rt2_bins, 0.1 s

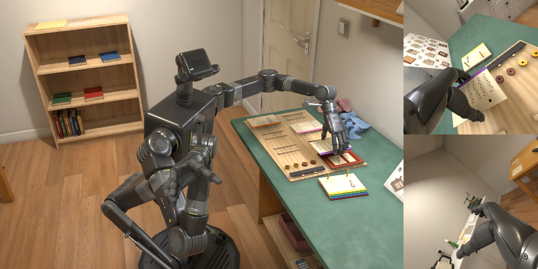R 382 -479 391, 78 -62 4, -62 -78 0, 96, tips 15 -12 123, 21 106 124, 4 106 125, -13 107 122, -28 104 102. L 553 338 72, 1 -1 -100, -66 75 -1, 95, tips 15 8 124, 21 -102 125, 4 -102 126, -12 -102 121, -28 -107 100. Base. Camera 758 -1066 955, -44 74 -51, 88 48 -6

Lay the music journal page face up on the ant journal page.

0 128 128 128 128 128 128 0 128 128 128 128 128 128 128 128 128 128 128 128 128 128 128 136 112 128 128 127 126 41 128 128 128 128 128 128 128 128 128 128 128 128 128 128 128 128 128 128
